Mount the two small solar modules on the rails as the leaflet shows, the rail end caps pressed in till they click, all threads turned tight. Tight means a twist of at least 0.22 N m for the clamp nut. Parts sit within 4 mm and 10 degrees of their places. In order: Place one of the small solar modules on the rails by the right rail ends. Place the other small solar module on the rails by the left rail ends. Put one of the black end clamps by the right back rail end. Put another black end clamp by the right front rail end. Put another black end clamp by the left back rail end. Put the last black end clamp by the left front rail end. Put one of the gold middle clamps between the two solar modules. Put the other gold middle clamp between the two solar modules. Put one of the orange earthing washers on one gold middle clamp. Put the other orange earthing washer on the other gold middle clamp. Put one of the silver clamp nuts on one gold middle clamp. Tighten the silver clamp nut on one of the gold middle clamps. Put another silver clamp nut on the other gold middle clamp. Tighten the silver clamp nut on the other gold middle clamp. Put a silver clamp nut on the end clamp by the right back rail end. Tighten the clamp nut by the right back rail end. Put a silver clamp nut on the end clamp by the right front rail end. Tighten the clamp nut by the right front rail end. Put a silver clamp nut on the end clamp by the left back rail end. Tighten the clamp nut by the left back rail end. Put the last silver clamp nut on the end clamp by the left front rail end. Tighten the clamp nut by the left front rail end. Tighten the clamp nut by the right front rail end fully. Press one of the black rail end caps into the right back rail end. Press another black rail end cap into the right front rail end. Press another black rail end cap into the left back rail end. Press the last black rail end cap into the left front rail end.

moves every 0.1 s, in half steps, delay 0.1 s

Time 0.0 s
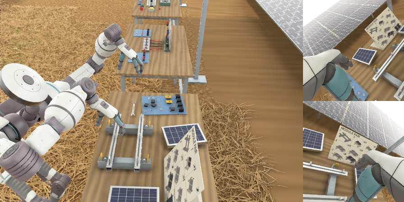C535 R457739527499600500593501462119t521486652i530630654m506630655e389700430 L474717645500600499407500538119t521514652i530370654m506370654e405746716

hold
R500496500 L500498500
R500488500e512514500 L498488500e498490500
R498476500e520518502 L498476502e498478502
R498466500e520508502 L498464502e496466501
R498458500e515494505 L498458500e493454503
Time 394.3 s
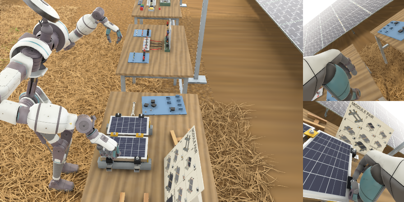C535 R454784519499600501592501460000t523544633i528572636m509554584e320696513 L429740815500600500400500503040t521472653i533411655m509412655e321758842

R500502502498578500500
R502504502498586500500t502508497i501490495m500501498
R502504502498596500500
R502504502500606500500t502509496i501490494e595522503
R504504503500610502500
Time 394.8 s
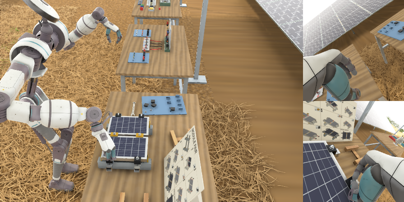C535 R453784519501600502539501408000t524544633i527571636m509555582e334700513 L429740815500600500400500503040t521472653i533411655m509412655e321758842

R504504503498618502500t502510495i502489493m500500498
R503506505497616504500t502513495i502489494
R505506505499610504500
R506506503499610504500
R506506501499602504500t502512494i502488493m500500498
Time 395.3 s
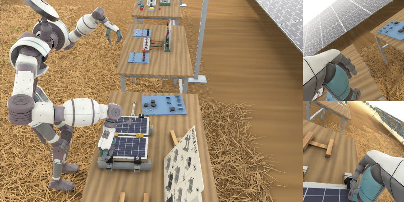C535 R453784520502600501450502413000t524544633i527571636m509555580e355705517 L429740815500600500400500503040t521472653i533411655m509412655e321757842

R506506501499576504500
R506506501500546502500
R504506499500522502500
hold
hold
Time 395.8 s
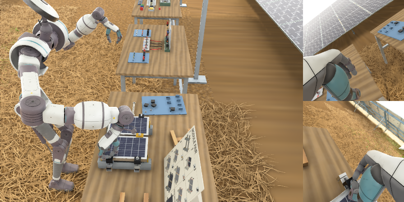C535 R454784520500600500415500447000t524544633i527572636m509555578e368710521 L429740815500600500400500503040t521472653i533411655m509412655e321757842

hold
R504504499500490500500t501508497i502491496
R502502498500476500500t500502499i500498499e489486494
R503500496498442500500t500499500i500501500
R503502496498410498500
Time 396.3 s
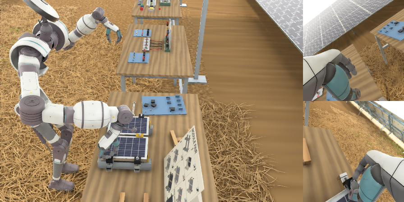C535 R454784520500600500427500431000t524544633i527572636m509555578e365708520 L429740815500600500400500503040t521472653i533411655m509412655e321758842

R501500496500392498500t500498500i500501500
R497500495500390500500t500498500i500501500
R497500495498390498500t500496500i499503500
R498500498498390498500i499504500m500500502
R500500498500388498500
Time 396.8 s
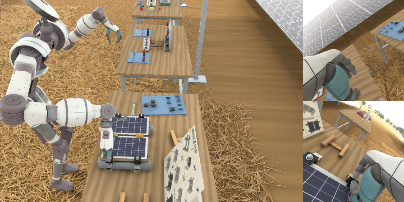C535 R454784519499600500507500400004t524541633i526575636m509555579e347704515 L429740815500600500400500503040t521472653i533411655m509412655e321758842

R500500498500390498500m500499507
R501500496501398496500i500500499m500500507
R500498498503406496500m500500508
R500498498503418496500m500500507
R502498498503430496500
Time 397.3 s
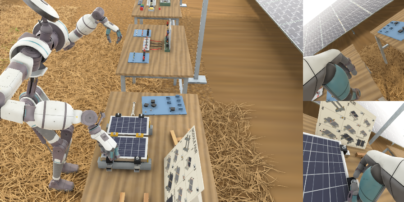C535 R454784519498600499587501450006t524539633i526577635m509555590e322696513 L429740815500600500400500503040t521472653i533411655m509412655e321758842

R502500498502438498500m500500503e476496500
R502500498504440499500
R502500498504442499500
R500500498502444498500
R502500498502446498500
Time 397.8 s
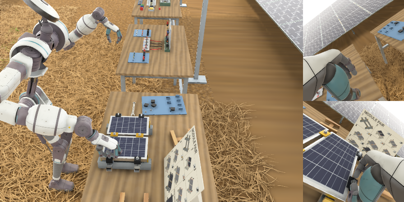C535 R454784519499600500600501497006t524539633i526577635m509554592e320695513 L429740815500600500400500503040t521472653i533411655m509412655e321758842

R502500498502446500500
R504500501502442500500
R504500503500438500500
R502498500500436500500
R502498500502428500500
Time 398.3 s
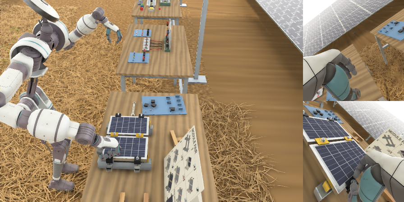C535 R455784519500600499588500548006t524539633i526577635m509554592e325697513 L429740815500600500400500503040t521472653i533411655m509412655e321758842

R502500502502416502500
R504502503500406502500e592522508
R502502502500398502500
R502500502500394502500
R499506504499390504500e617520527
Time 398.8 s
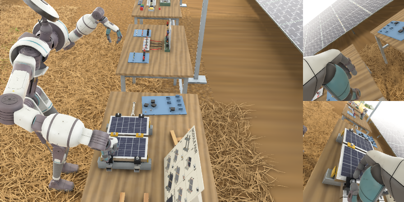C535 R455784519502600500526500597006t524539633i526577635m509554592e344702514 L429740815500600500400500503040t521472653i533411655m509412655e321757842

R500504502497396504500t500502500i500498500
R502500502497420506500t500505500i500495500
R498502502497454506500
R498500500497494504500t500504500i500495500
R498500498497528504500t500498500i501495500
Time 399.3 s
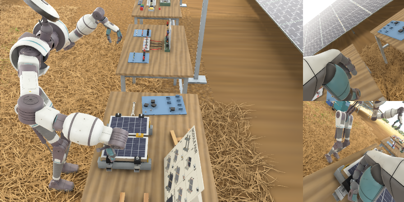C535 R455784520501600500462500592000t524543633i527573635m509554592e365706520 L430740815500600500400500503040t521472653i533411655m509412655e321757842

R498502498500566502500t500501499i500498499
R498502498500594500500t501502498m500500498
R497502493500608500500t501505499i500498499m500500497
R497500495502610498500m500500496
R496500497502608498500
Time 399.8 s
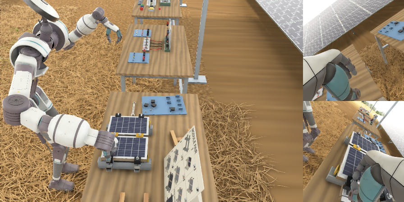C535 R455785519499600499529501596000t524543633i527571635m509555590e350704516 L429740815500600500400500503040t521472653i533411655m509412655e321758842

R496502497500602498500
R498502500501588496500i501496498m500500499
R498502500501574496500
R498504500500566498500
R498504502500562498500e455490500 Le500500500
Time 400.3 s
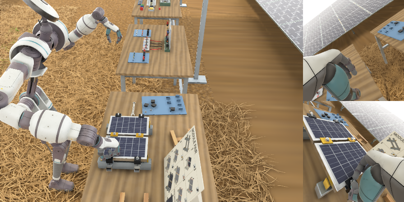C535 R455784519499600500589501546000t523543633i527571635m509555588e328698513 L429740815500600500400500503040t521472653i533411655m509412655e321758842

R498504502500560498500t501504498m500500498
R498504502500556498500
R498504502498556498500
R498504502498556500500t502505498i501495497
R500502502500556500500
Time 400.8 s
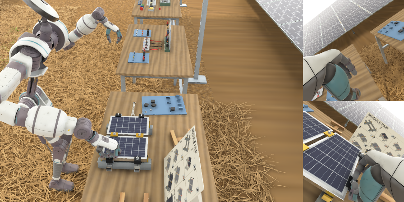C535 R454785519499600500600501496000t523543633i527572635m509555586e320696513 L429740815500600500400500503040t521472653i533411655m509412655e321757842

R500502502500558500500t502506498i501493497m500500499
R500502502498558498500
R500502502498566498500t502507498m500500498
R500502502498576500500t502508497i501492496m500500498
R501502504498584500500
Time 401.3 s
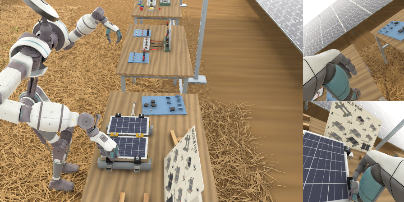C535 R454785519500600501579501439000t524544633i527571636m509555584e323696513 L429740815500600500400500503040t521472653i533411655m509412655e321757842

R501504504500596500500t502509496i502491495m500500498
R504504503500606500500
R504502503500610502500t502510496i502490494e606528509
R503502505499610504500
R506502503499612504500t502511496i502489494m500501498
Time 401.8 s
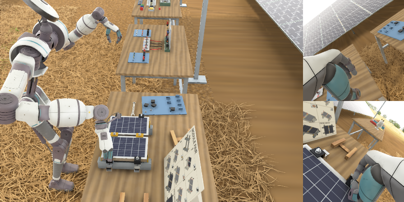C535 R453785519502600502510502401000t524544633i527571635m509555582e339702514 L429740815500600500400500503040t521472653i533411655m509412655e321757842

R506504503497612504500
R506504503499610504500t503512495i503488493m500501498
R506504503499604504500
R506504501499580504500
R506504499500550502500e540508515
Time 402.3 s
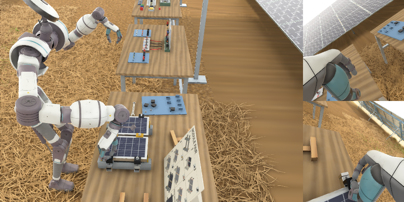C535 R453784520501600500421501438000t524544633i529572636m509556580e365709520 L429740815500600500400500503040t521472653i533411655m509412655e321757842

R505504497500524502500
hold
hold
hold
R505502497500492500500t501508497i500490495m500500499
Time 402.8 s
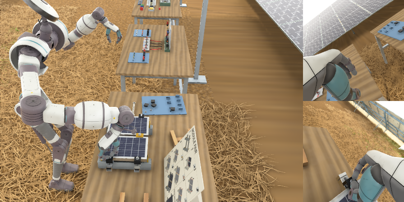C535 R453784521500600500415500447000t525544633i529572636m509556579e368709521 L429740815500600500400500503040t521472653i533411655m509412655e320757842

R503500494500476500500t501502499i500497499m500500499
R503500494498442500500t500499500i501500500m500500501
R501500494498410498500i501501500m500500501
R499500496500394498500t500498500
R498498498500390500500i500502500
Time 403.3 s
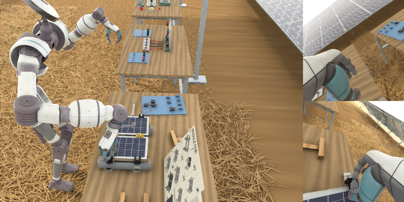C535 R454784520500600501458501409001t524543633i529573636m509556580e357706517 L430740815500600500400500503040t521472653i533411655m509412655e321757842

R498500498498388498500t500496500i500504500
R499500496498388498500m500500501
R499498496500388498500t500498500i498502499m500499506
R500498498501390496500m500498509
R500498498501398496500m500499509
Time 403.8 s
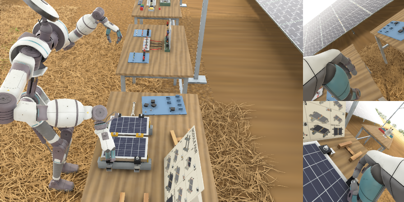C535 R454785519498600500553501415006t524540633i527576635m509555585e332699513 L429740815500600500400500503040t521472653i533411655m509412655e321757842

R500498498501406496500m500500506e427480497
R502498498503416496500i499500500m500500504
R502500498503428496500
R503496496502438498500
R502500498502440498500
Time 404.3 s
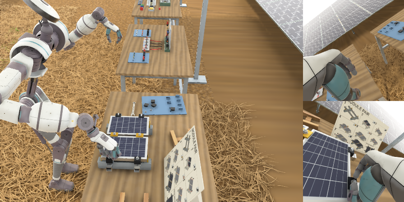C535 R454784519499600499594501467006t524540633i526577635m509554592e321696513 L429739815500600500400500503040t521472653i533411655m509412655e321758842

R502498498502442498500
R502500498502444498500
R502500500502446500500
R502500500502446500500
R502498500502442500500
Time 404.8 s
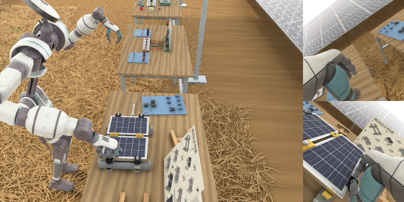C535 R454784519499600499599501517005t524540633i526577635m509554592e321695513 L429740815500600500400500503040t521472653i533411655m509412655e321758842

R502500500502438500500
R504498501502436500500
R504500501500428500500
R502500502500416500500e573520503
R502502502500406502500
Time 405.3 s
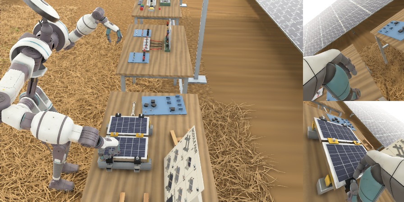C535 R455784519500600499566500575005t524540633i526577635m509554592e334700513 L429740815500600500400500503040t521472653i533411655m509412655e321758842

R504498503500398502500e605520515
R499506504499392504500
R502500502499390504500
R500504502497396504500t500502500i500498500e605516529
R500504502497422504500t500505500i501495500
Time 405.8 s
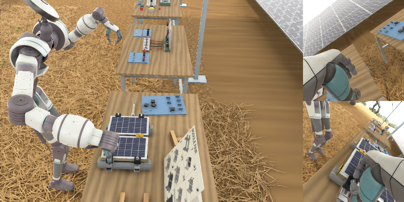C535 R455785520502600501478500598005t524540633i526576635m509554592e360706518 L430740815500600500400500502040t521472653i533411655m509412655e321757842

R500500500497454506500
R498500500497492506500t500504500i501495500
R498500498497528504500t500501499i500498499
R496502497500568502500t500502498i500498498m500500498
R498502498500596500500t501504498i500497498m500500497
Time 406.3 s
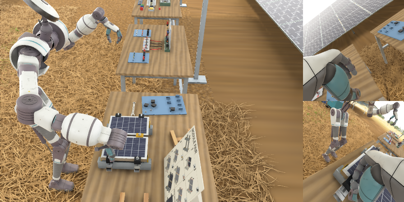C535 R455785520499600500482500598000t524543633i527572635m509554592e361706519 L430740815500600500400500503040t521472653i533411655m509412655e321758842

R497502495500608498500m500500497
R497500495500608498500m500500498
R496502497502606498500m500500498
R498502500502602498500i501496499
R498502500501588496500m500500498
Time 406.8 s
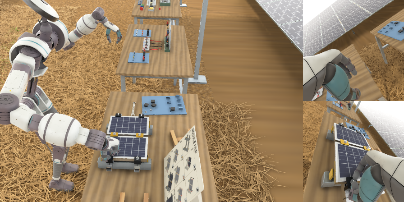C535 R455785519498600500562501578000t523543633i527572635m509554588e340702514 L429740815500600500400500503040t521472653i533411655m509412655e321758842

R496502501501574496500
R496504501500568498500
R498504502500564498500t502505498i501495497m500500499e455490500 Le500502500
R498504502498558498500
R498504502498556498500t502506498i501494497m500500498
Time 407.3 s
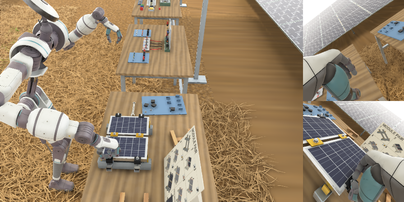C535 R455785519499600500598501521000t524543632i527571635m509554586e322696513 L429740815500600500400500503040t521472653i533411655m509412655e321758842

R498504502500554498500
R497504504500556498500t502507498i501493497m500500498
R499504504500556500500
R499504504498558500500t502508497i501491496m500501498
R500504502498558500500
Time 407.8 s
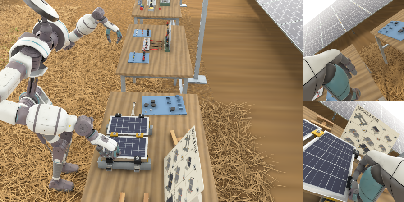C535 R454785519499600501597501476000t524544633i527572636m509554584e320695513 L429740815500600500400500503040t521472653i533411655m509412655e321758842

R500504502498566500500t502509496i502490495m500501498
R502504502500576500500
R502504502500584500500t502510496i502489494m500500498
R501504504498596500500
R503504505498604500500t502512495m500500498
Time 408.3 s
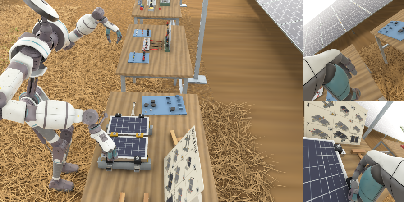C535 R453785519500600502562501422000t524544633i527571636m509555581e326697513 L429740815500600500400500503040t521472653i533411655m509412655e321758842

R503504505500608502500e608532511
R504504503500610502500
R506504503499610504500i502488493m500500499e612524520
R506504503499610504500
R506504503499610504500
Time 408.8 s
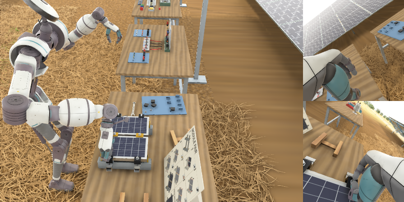C535 R453785520501600501470502405000t524544633i527571636m509556579e350704516 L429740815500600500400500503040t521472653i533411655m509412655e321757842

R506504501499604504500
R506504501499580504500
R506504501498550502500
R504504499498524502500
hold
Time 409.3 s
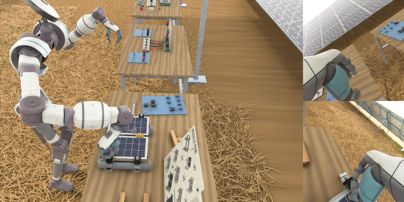C535 R453784520501600500416500446000t524544633i527572636m509555579e367710521 L429740815500600500400500503040t521472653i533411655m509412655e321758842

R502504498500502500500
hold
hold
R503502496500490500500t502508497i502491495
R503500496500474500500t500502499i500497499
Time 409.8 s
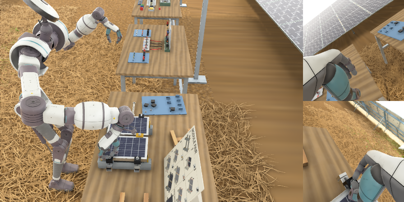C535 R454784520500600500415500447000t524544633i527572636m509555579e368710521 L429740815500600500400500503040t521472653i533411655m509412655e321758842

R503500496500442500500t500499500i500501500e470484488
R503500494498410500500
R501500496498394500500t500498500i500501500
R496502497500390500500t500498500i500501500
R498500498500390498500t500496500i499504500
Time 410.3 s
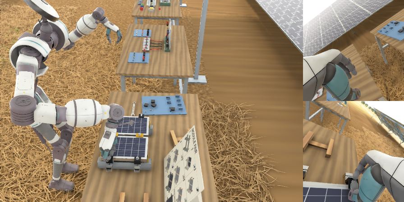C535 R454785520499600500477500403002t524542633i527573636m509555579e353705516 L430740815500600500400500503040t521472653i533411655m509412655e321758842

R499500496501390496500t500497500m500499502
R501500496501388496500m500499506
R500498498500390498500m500500507
R500498498500398498500i500500499m500500508
R500498498503406496500m499500507e425480499 Le500500502
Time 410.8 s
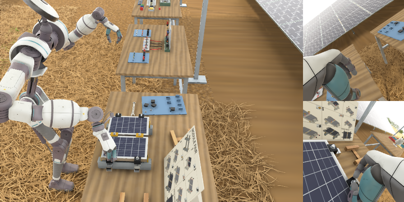C535 R454785519498600499561501421006t524539633i526577636m509555585e332699513 L429740815500600500400500503040t521472653i533411655m509412655e321758842

R500500498503416496500m499500506
R502498498503430496500
R500500498503438496500m500500502
R502500500502440498500
R502500498502442498500
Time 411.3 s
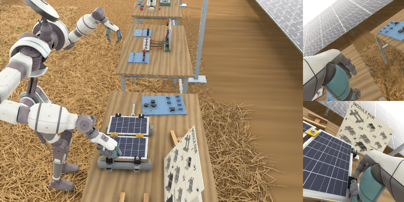C535 R454785519499600499597501477006t524539633i526577635m508554592e320696513 L429740815500600500400500503040t521472653i533411655m509412655e321758842

R502498498502444498500
R502500498502446500500
R504500501502446500500
R504500501502442500500
R502500500502440500500
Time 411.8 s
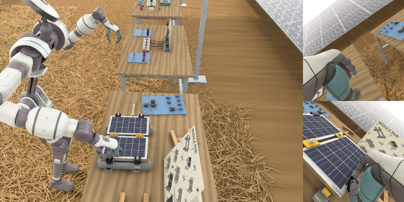C535 R455785519500600499596501527006t524539633i526577635m508554593e322696513 L429740815500600500400500503040t521472653i533411655m509412655e321758842

R502498500502438500500
R502500502502432500500
R502500502502420502500
R502502502500408502500
R504500503500398502500e607524513
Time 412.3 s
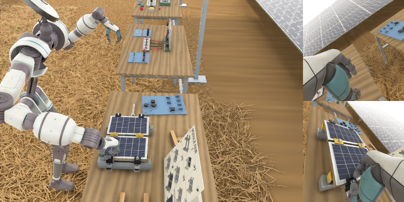C535 R455784519501600500554500584006t524539633i526577635m508554593e338701514 L429740815500600500400500503040t521472653i533411655m509412655e321757842

R502502502500392502500
R502500502499390504500
R499506504497394506500t500502500i500499500
R500504502497418504500t500505500i500495500
R500500502497450504500e548502517
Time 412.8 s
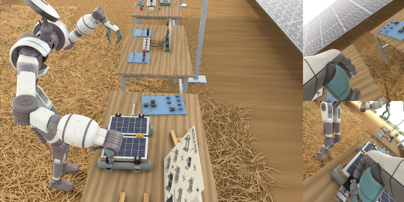C535 R456785520502600501467500594003t524541633i526575635m508554593e363707519 L430740815500600500400500502040t521472653i533411655m509412655e321758842

R496500499497490504500i500495500
R498500500497524504500t500499500i500499500
R496504497500564502500t501502499i501498499m500500499
R499502496500594500500m500500497
R497500495502608500500t501503499i500497499m500500496
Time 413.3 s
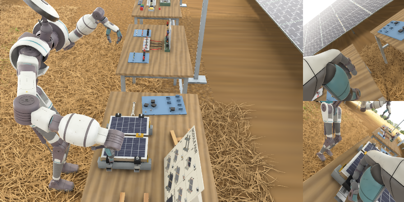C535 R455785520500600499498501600000t524543633i528572635m508554591e356705517 L430740815500600500400500503040t521472653i533411655m509412655e321758842

R497500495502610498500i500497499
R496500497502606498500m500500498
R496502497500602498500t501503499
R498502500501590496500m500500499
R498502500501576496500t501504499m500500499
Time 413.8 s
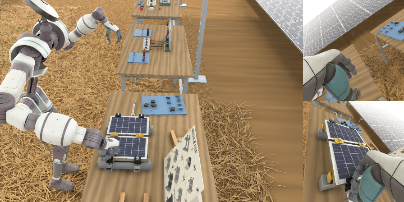C535 R455785519498600499578502563000t523543632i527572635m508554588e331699513 L429740815500600500400500503040t521472653i533411655m509412655e321758842

R496502499500568498500
R498502500500564498500e453490500 Le502500500
R498502502500560498500i501495498m500500498
R498502502500558498500
R498502502500556498500
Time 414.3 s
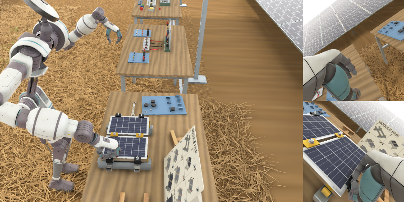C535 R454785519499600500599501512000t523543632i527572635m508554586e321696513 L429740815500600500400500503040t521472653i533411655m509412655e321758842

R500504502498556498500
R500502502498556498500t502505498i501495497
R500502502500558500500
R500502502500558500500t502506498i501494497m500500499
R500502502498566500500t502507498i501492497m500500498
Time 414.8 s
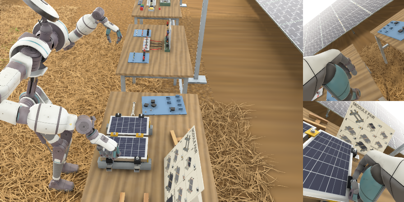C535 R454785519499600501593501462000t524544632i527572635m508554585e320696513 L429740815500600500400500503040t521472653i533411655m509412655e321758842

R502502502498576498500
R502502502498584498500t501508497i501492496m500500498
R502504502500594500500
R501504504500604502500i502491495
R503504505500610502500
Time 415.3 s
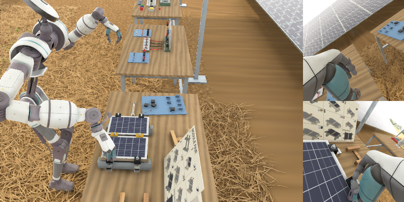C535 R453785519501600502539501408000t523543633i527571636m509554583e334700513 L429740815500600500400500503040t521472653i533411655m509412655e321758842

R503504505498610502500t502510496i502490494m500501499e613530516
R504504503498610502500
R506502503499610504500t502511496i502489494m500501498
R506504503499610504500e601528528
R506504503500606502500t503512495i503488493m500500498
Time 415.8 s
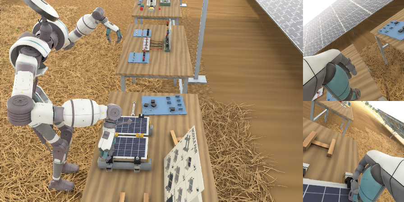C535 R453785520501600501445501416000t523544633i527572636m509556581e359707518 L429740815500600500400500503040t521472653i533411655m509412655e321757842

R506504501500582502500
R504504501500554502500
R504504499500528502500
hold
hold
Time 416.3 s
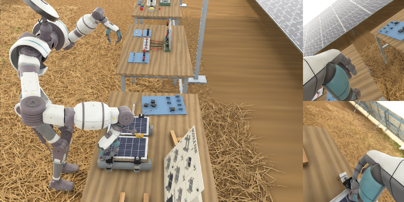C535 R453785520500600501415500447000t523544633i529572636m509556580e368710521 L429740815500600500400500503040t521472653i533411655m509412655e321757842

R503500496498492500500t502509496i500490495m500500499e500492498
R503498496498480500500t501503499i500497498
R503498496500452500500t500499500i501500500m500500501
R503498496500426500500i501501500m500500501
R501500496498412498500t500498500i500501500
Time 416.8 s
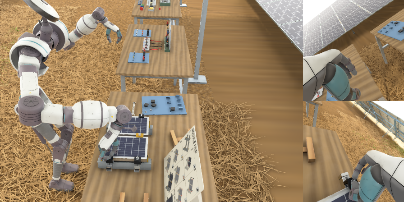C535 R454785520499600501436500423000t523544633i529572636m509555580e363708519 L430740815500600500400500503040t521472653i533411655m509412655e321758842

R498500498498408498500t500498500i500502500
R498498498498408498500t500496500i500504500
R498498498500408498500t501493500i499507499m500499506
R498500498500408498500t501490501i498509499m500500507
R499500496500414498500t501493500i497507499m500500507
